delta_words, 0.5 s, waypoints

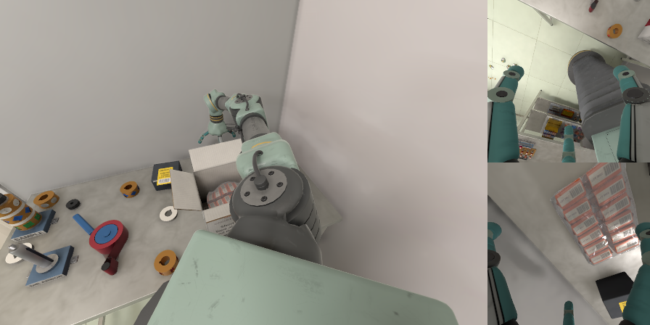R -119 583 725, 0 100 0, -68 -1 -74, 142, tips 0 -103 132, 89 52 133, -89 52 133. L -355 236 -65, -1 100 0, 29 0 96, 142, tips 0 82 147, 71 -41 147, -71 -41 147. Base. Head -73 44. Camera 1480, 0 69 72, 100 0 0

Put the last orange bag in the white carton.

R right 18 down 49 near 44 ccw 1t500501500i500500500m500501500 L right 1 B500500500
